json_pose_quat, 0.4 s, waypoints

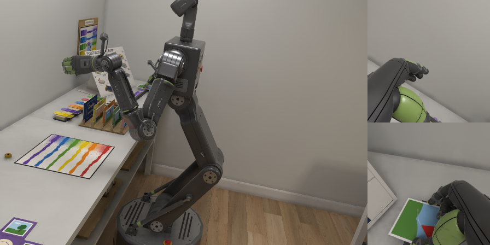R 334 -689 36, 56 -2 -83, -5 -100 -1, 43, tips 16 8 124, 15 88 126, 6 44 75, -10 40 66, -21 39 60. L 419 299 367, 43 -86 -29, -88 -47 10, 96, tips 15 12 123, 21 -106 124, 4 -106 125, -13 -107 122, -28 -104 102. Base. Camera -183 1704 727, 8 -93 -36, -98 -14 16
{"right": {"position": [0.334, -0.689, 0.036], "rotation": [0.000, 0.956, -0.026, 0.293], "gripper": 0.043, "thumb": [0.016, 0.008, 0.124], "index": [0.015, 0.088, 0.126], "middle": [0.006, 0.044, 0.075], "ring": [-0.010, 0.040, 0.066], "little": [-0.021, 0.039, 0.060]}, "left": {"position": [0.419, 0.299, 0.367], "rotation": [0.339, 0.702, -0.388, 0.491], "gripper": 0.096, "thumb": [0.015, 0.012, 0.123], "index": [0.021, -0.106, 0.124], "middle": [0.004, -0.106, 0.125], "ring": [-0.013, -0.107, 0.122], "little": [-0.028, -0.104, 0.102]}, "base": [0.000, 0.000, 0.000]}

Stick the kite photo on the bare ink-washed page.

{"right": {"position": [0.333, -0.688, 0.036], "rotation": [-0.004, 0.956, -0.027, 0.291], "gripper": 0.025, "thumb": [0.015, 0.017, 0.124], "index": [0.015, 0.080, 0.126], "middle": [0.006, 0.044, 0.073], "ring": [-0.010, 0.040, 0.065], "little": [-0.021, 0.039, 0.059]}, "left": {"position": [0.420, 0.299, 0.367], "rotation": [0.339, 0.703, -0.388, 0.491]}}
